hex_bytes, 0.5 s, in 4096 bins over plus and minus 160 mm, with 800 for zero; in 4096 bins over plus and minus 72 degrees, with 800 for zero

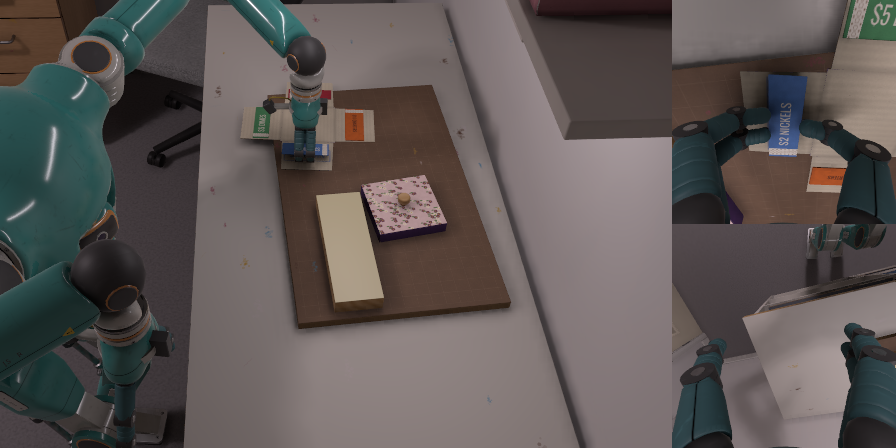R -204 841 465, 0 100 0, 10 0 100, 126, tips 0 -75 146, 12 74 147, -12 74 147. L -24 1074 1158, 0 100 0, 1 0 100, 28, tips 0 24 130, 12 -21 130, -12 -21 130. Base. Camera 1106, 3 75 66, 100 -4 0

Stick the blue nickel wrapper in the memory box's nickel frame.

8008008008008008000008008008008008008008008008007D07DA8978087F57EFE628007CE7EA80081C80080081C800800800800
